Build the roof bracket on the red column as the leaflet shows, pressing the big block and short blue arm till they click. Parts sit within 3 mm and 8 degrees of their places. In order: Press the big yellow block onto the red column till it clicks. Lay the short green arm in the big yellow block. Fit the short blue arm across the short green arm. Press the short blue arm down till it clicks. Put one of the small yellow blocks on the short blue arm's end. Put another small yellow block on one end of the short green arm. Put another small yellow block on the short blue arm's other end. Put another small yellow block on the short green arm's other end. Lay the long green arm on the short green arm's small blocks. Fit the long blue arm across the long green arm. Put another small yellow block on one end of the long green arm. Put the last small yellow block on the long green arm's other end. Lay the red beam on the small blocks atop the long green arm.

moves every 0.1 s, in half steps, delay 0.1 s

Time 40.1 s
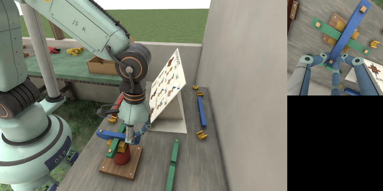C535 R489596326495600498526503597011t500478646i507506643m495506644e421487341

R500504500
hold
hold
hold
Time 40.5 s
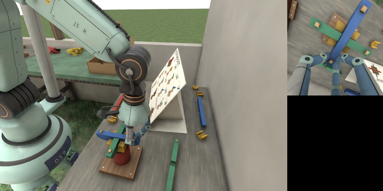C535 R489597326495600498526503597011t500478646i507506643m494506644e421487341

Rt500514494i497494498m503493497
Rt500499500i499500500m501500500
Rt500498500i502501500m498501500
Rt500496500i504502500m496501500
Rt500495500i509504501m489505501
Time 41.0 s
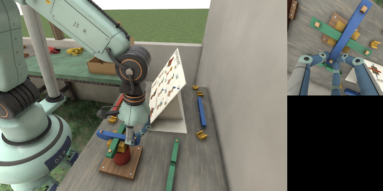C535 R489597326495600498526503597016t500475647i509508643m493508644e421487341

Rt500495499i512505502m485506502
Rt500499499i510504502m488504502
Rt500503500i506502502
R500492500i503501501
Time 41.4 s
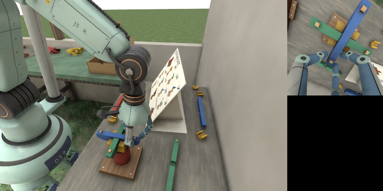C535 R489597326495600498526503597034t500472646i520512646m480512646e421487341

R500478500
R498468501t500505500i497498501m503498501
R496466501t500505500
R488472501501500498500t500505500
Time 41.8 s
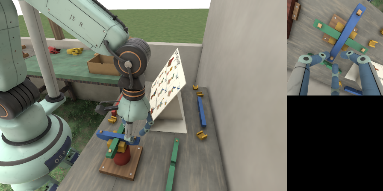C535 R488591326495600498526503597029t500478647i519511647m481511647e418485342

R476484503t500505500i495497500m504497500
R466494505501500498500t500505500i495497500m505497500
R466498505501500498500t500505500i495497500m505497500
R464498504501500498500t500505500i495497500m505497500
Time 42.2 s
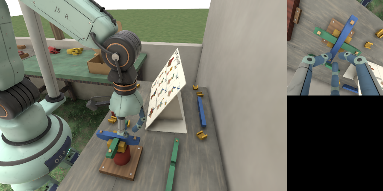C535 R482589327497600499526501597017t500484647i514508647m485508647e411482343

R464498504501500496500t500505500i495497500m505497500
R468504505t500505500i495497500m505497500
R478514502t500505500i494497500m505497500
R488516501500500500500t500505500i494497499m505497499
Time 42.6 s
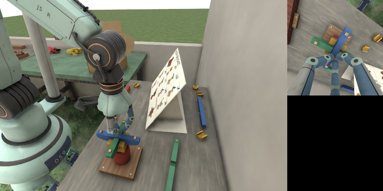C535 R476590328500600500526501597005t500490647i509505647m491505647e405481344

Rt500505500i495497499m505497499
Rt500502500i498498499m502499499
Rt500504498i494496497m506497497
Rt500504498i493496497m506496497
R500502500t500504498
R500506500t500504498m506497497
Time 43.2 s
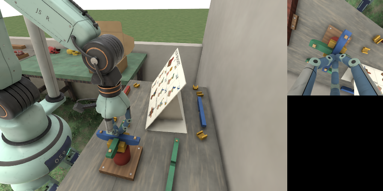C535 R475591328500600500526501597000t500492647i506504648m493504647e405481344

R500510500i494496496
R500512500
R500512500
R500514500
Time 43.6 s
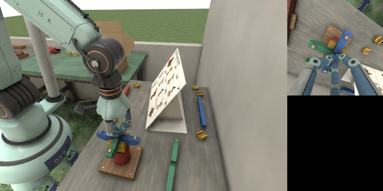C535 R475593328500600500526501597000t500492647i506503647m493503647e406481344

R500518500t500515491i481489487m519489487
R500522500t500525483i469482473m531483473
R499524498t500530477i463479463m536480464
R502500499i464479464
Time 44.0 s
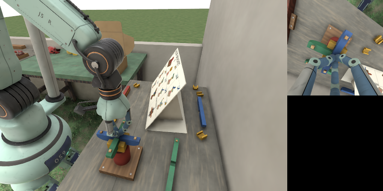C535 R475593328500600499526501597000t500494646i505503646m495503646e406481344

R502500499t500529479m535480466
hold
hold
hold
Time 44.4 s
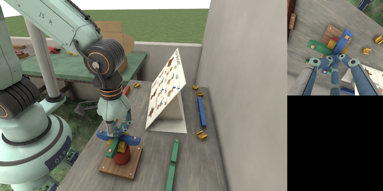C535 R475593328500600500526501597000t500494646i504503646m495502646e406481344

hold
R499478504t500527480i466480466m534481467
R498460515500504500500t500514488i479488480m521488480
R497464549500510500500t500490498i505503496m495503496
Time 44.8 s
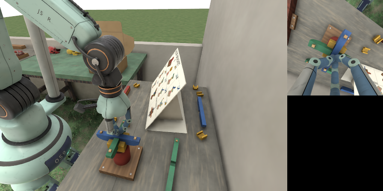C535 R475589330500600500527501596000t500494646i505503646m494502646e403480344

R498480582500518500500t500476501i523513501m478512501
R498494602502524499500t500475502i524514502m477514502
R499504613502530499500i519511503
R499508615502532499500
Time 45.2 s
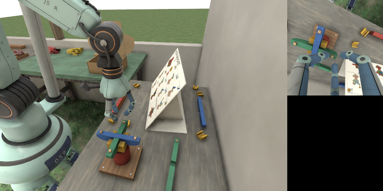C535 R474587350500600499543501590044t500469646i525515646m474514646e401480345

R498512611502530499500t500498500m497502500
R497536599502530499500m500501500
R498562575502530499500t500501500
R500582544502528499500
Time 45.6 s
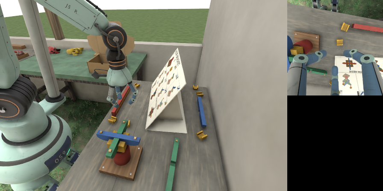C535 R474594371500600499562501578050t500467646i528516646m472516646e407481348

R500588515502524499500i499500500m501500500
R498580501502518499500
R499562498502512499500
R498548501
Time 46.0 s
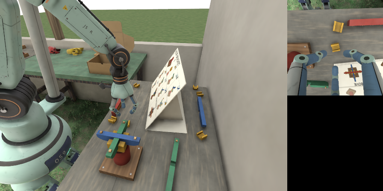C535 R474611372500600500573500569048t500468646i527516646m472516646e419485351

R498532501
R500518500
hold
R500500500
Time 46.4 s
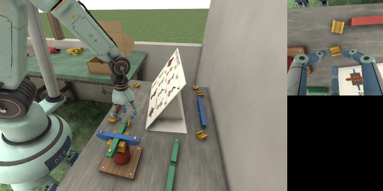C535 R474615372500600500573500568048t500468646i527516646m472516646e422487352

hold
R500502500
R500520500500502500500
R499540498
R499550498
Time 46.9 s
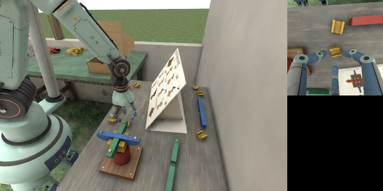C535 R474620372500600500574500568048t500468646i527516646m472516646e425488353

R500550500
R500540500
R500526500
R500512500
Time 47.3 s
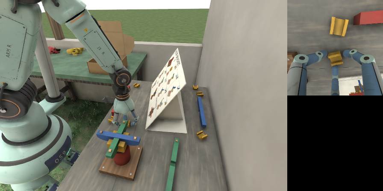C535 R474628372500600500574500567048t500468646i527516646m472516646e432492355

hold
hold
Rt500505500i495497500m504497500
Rt500511500i490494500m509494500
Rt500511500i490494500m509494500
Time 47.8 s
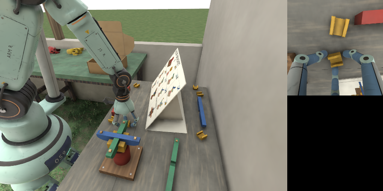C535 R474629372500600500574500568039t500473646i524514647m476514646e432492355

Ri497498500m507496500
Rt500501498i497498497m503499498
Rt500504497i493495496m507496496
R500498500t500507496i489493494m509494494
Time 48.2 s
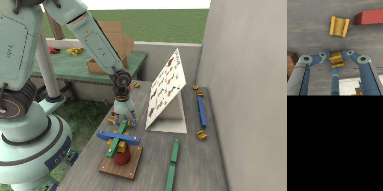C535 R474629372500600500574500568035t500475646i522513646m478513646e432492355

R500482500i490495496m509495496
R500464500
R500458500m508495497
R500464500
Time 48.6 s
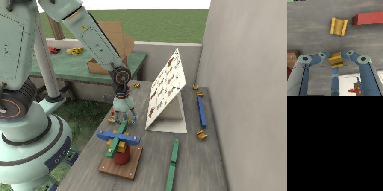C535 R474623372500600500574500568034t500475646i521512646m478513646e427489354

R500478500
hold
hold
hold
R496484485500494500500
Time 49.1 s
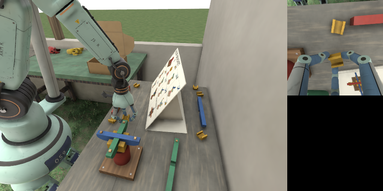C535 R474620372500600500574500568034t500475646i521513646m478513646e425488353

R491464469500484500500
R485448454499466498500
R480442445500448500500
R479440440498438501500
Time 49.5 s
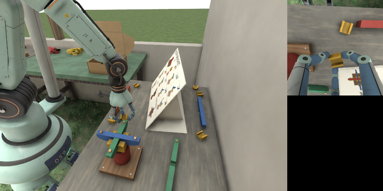C535 R471611365501600500560499580034t500475646i521513646m478513646e414483348

R481440439498436501500i492494497
R481440439498436501500
R481440439498436501500
R481442439498436501500
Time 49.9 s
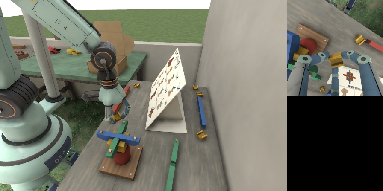C535 R467598352501600500517499599034t500475646i521512646m478513646e399479345

R481442439496434501500
R480444437496436501500
R480454435498440501500
R481480441498452501500i491495496m507494496
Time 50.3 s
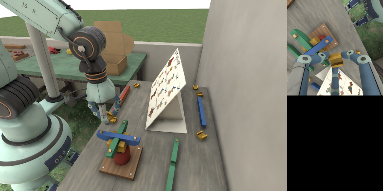C535 R463586338502600500470501595034t500475646i521512646m478513646e387478347

R486510456498468501500
R493526475498482501500
R500528492
R500518500
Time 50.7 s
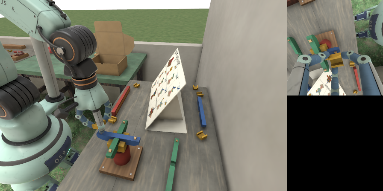C535 R460588330502600500451501587034t500475646i521512646m478512645e389478348

hold
hold
hold
hold
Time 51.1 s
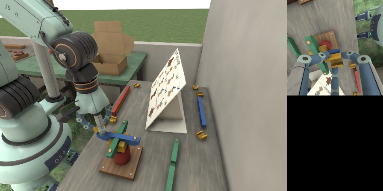C535 R460590330502600499451502587034t500475646i521512646m478512645e389478348

R500502500498498501500
R500506500497496503500
R500508500
R502508499i493494497m508495497
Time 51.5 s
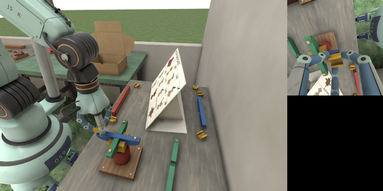C535 R460591330501600498449502586034t500475646i521512646m478512645e391478347

R500508500
R500508500
R500506500
R500504500
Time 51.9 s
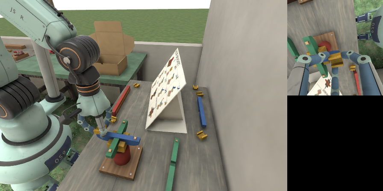C535 R460592330501600498449502586034t500475646i521512646m478512645e392478347

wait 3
Rt500504499i496497499m504497499
Rt500499500i499500500m501500500
Rt500498500i502501500m498501500
Rt500496500i503502500m497502500
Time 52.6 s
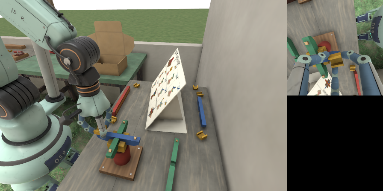C535 R460592330501600498449502586037t500473646i522513646m477513646e392478347

hold
Ri503502500
Rt500498500i503501500
Ri502501500m499501501
R500486500i502501500m499501501
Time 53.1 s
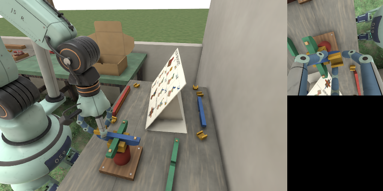C535 R460592330501600498449502586044t500470646i526515646m474514646e392478347

R500460500
R502442516m499501500
R508436543500502500500
R515454575500504500500
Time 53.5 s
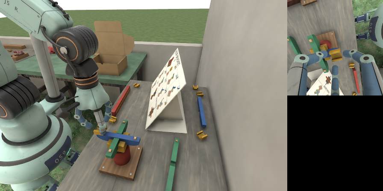C535 R461583333501600498449502586046t500469646i527516646m473516647e385478348

R521490602500508500500
R523520616502510499500
R524532622502510499500
R522536623502510499500
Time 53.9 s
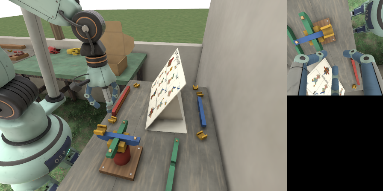C535 R465582354501600497454503589047t500469646i527516646m473516646e391478344

R522538623502510499500
R522540621504510499500
R522540623504510499500
R522538621504510499500
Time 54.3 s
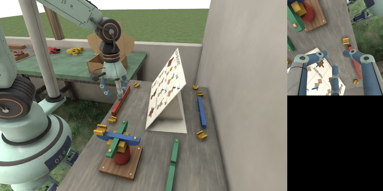C535 R469590381501600497461503592047t500469646i527516646m473516646e406481349

R522538621504510499500
R522538621504510499500
R522540623504510501500
R522540623502510501500
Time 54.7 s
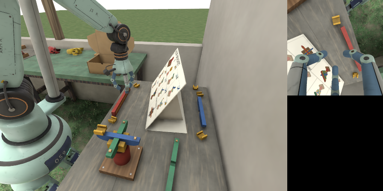C535 R474597406501600498468502595047t500469646i527516646m473516646e421487363

R522538621502510499500
R522538621504512499500
R522540621504512499500
R523540616502510499500
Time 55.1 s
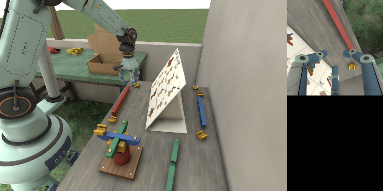C535 R478605432500600498476502597047t500469646i527516646m473516646e431498380

R521538610502508499500
R519534596502506499500
R515532581504504499500
R513528559
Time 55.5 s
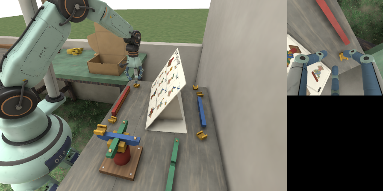C535 R482612455500600498481502598047t500469646i527516646m473516646e437510395

R510524541502502499500
R505518524
hold
hold
